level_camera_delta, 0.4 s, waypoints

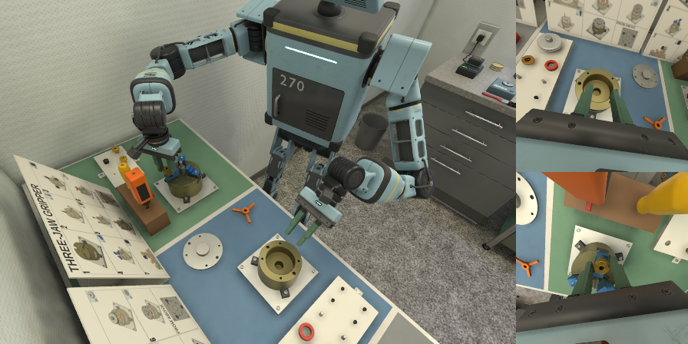R -260 635 587, 0 100 -1, -96 0 29, 31. L 132 621 351, -57 64 -51, -67 0 74, 32. Base. Camera 771, 4 73 68, 100 -5 0

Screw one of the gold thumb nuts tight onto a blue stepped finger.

R500500500500595500482 L500500500 B500500500
